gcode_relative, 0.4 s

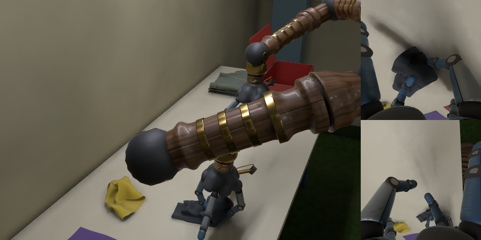R 481 -289 179, 0 1 -100, -44 90 1, 35, tips 0 -27 179, 143 0 160, 0 27 179, -143 0 161. L 484 44 27, 8 1 -100, -100 -3 -8, 54, tips 0 36 179, 146 0 157, -1 -38 178, -146 0 157. Base. Camera 136 910 870, 42 -77 -47, -89 -46 -4

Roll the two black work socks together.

T2 G91 G1 X6.3 Y0.1 Z0.4 A0.0 B0.0 C0.0 S41.3
T2 M100 (thumb) 0.0 -6.6 0.1
T2 M100 (middle) 0.5 7.0 0.1
